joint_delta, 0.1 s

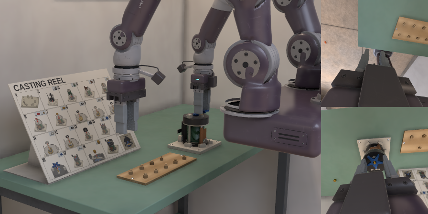R joints 9 24 32 92 0 32 163, 441 -251 989, -1 0 -100, -12 99 0, 48. L joints 12 6 33 111 0 30 -12, 362 251 1038, 0 0 -100, -1 -100 0, 32. Torso joints 797. Base. Camera -401 1183 1348, 57 -80 -21, -81 -58 1

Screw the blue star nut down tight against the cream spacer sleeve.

R499501500500500500500515 L500499500501500500500500 B500500500
